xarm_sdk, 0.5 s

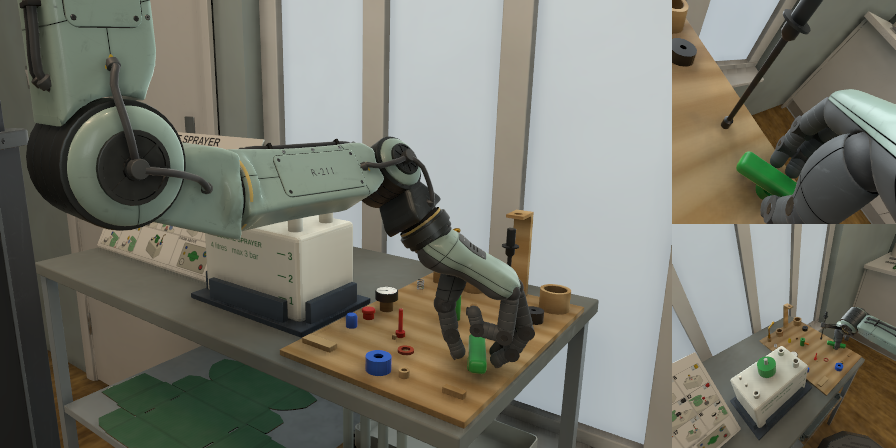R 431 252 42, 0 -1 -100, 99 -14 0, 30, tips 20 31 149, 31 81 150, 8 81 150, -13 48 80. Base. Camera 301 -458 385, -7 97 -24, 100 7 -1
arm.set_servo_cartesian([430.5, 252.0, 41.6, 180.0, 0.3, 81.8])
arm.set_gripper_position(224)
arm.move_thumb(19.5, 31.3, 148.7)
arm.move_index(30.6, 80.6, 150.0)
arm.move_middle(8.1, 80.9, 150.0)
arm.move_ring(-13.4, 48.5, 79.9)
base.move(0.0, 0.0, 0.0)

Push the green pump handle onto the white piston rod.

arm.set_servo_cartesian([430.5, 251.9, 41.6, 180.0, -0.3, 81.8])
arm.set_gripper_position(148)
arm.move_thumb(19.5, 36.3, 148.7)
arm.move_index(30.6, 75.6, 150.0)
arm.move_middle(8.1, 75.9, 150.0)
arm.move_ring(-13.4, 48.3, 80.4)
